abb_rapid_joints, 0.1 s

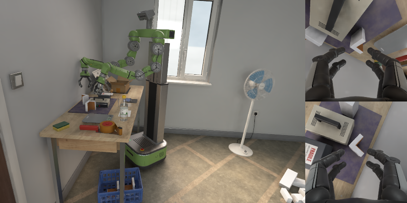R joints 16 15 45 44 68 -123 45, 621 -240 173, 18 40 -90, 96 -25 8, 53, tips 18 -35 147, 18 34 147, -18 34 147, -18 -35 147. L joints -26 2 47 60 19 -100 -33, 615 -4 172, 48 -1 -88, -2 100 -3, 53, tips 18 35 147, 18 -34 147, -18 -34 147, -18 35 147. Torso joints 790. Base. Camera 1224 1532 657, -61 -72 -33, -78 63 6
T_ROB_R: MoveAbsJ [16.0,15.3,44.7,44.2,68.5,-123.0,45.4], vmax, fine, tool0;
T_ROB_R: g_MoveTo 52.9;
T_ROB_R: Set_thumb [18.4,-34.5,146.5];
T_ROB_R: Set_index [18.4,34.4,146.7];
T_ROB_R: Set_middle [-18.4,34.3,146.7];
T_ROB_R: Set_ring [-18.4,-34.6,146.6];
T_ROB_L: MoveAbsJ [-25.7,2.1,47.1,60.4,19.2,-99.7,-33.1], vmax, fine, tool0;
T_ROB_L: g_MoveTo 52.8;
T_ROB_L: Set_thumb [18.3,34.5,146.9];
T_ROB_L: Set_index [18.4,-34.3,146.8];
T_ROB_L: Set_middle [-18.4,-34.5,146.8];
T_ROB_L: Set_ring [-18.4,34.5,146.8];
Set_torso [789.8];
Set_base [0.0,0.0,0.0];

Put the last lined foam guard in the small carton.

T_ROB_R: MoveAbsJ [15.1,16.8,43.0,43.1,67.6,-121.8,44.7], vmax, fine, tool0;
T_ROB_R: g_MoveTo 53.2;
T_ROB_R: Set_thumb [18.4,-34.4,146.5];
T_ROB_R: Set_index [18.4,34.9,146.3];
T_ROB_R: Set_middle [-18.4,34.4,146.7];
T_ROB_R: Set_ring [-18.4,-34.6,146.5];
T_ROB_L: MoveAbsJ [-25.2,4.6,45.5,58.0,18.8,-98.6,-33.4], vmax, fine, tool0;
T_ROB_L: g_MoveTo 52.7;
T_ROB_L: Set_thumb [18.3,33.8,146.4];
T_ROB_L: Set_index [18.4,-34.6,146.9];
T_ROB_L: Set_middle [-18.4,-34.3,147.0];
T_ROB_L: Set_ring [-18.4,34.9,146.9];
Set_base [-0.1,0.0,0.0];
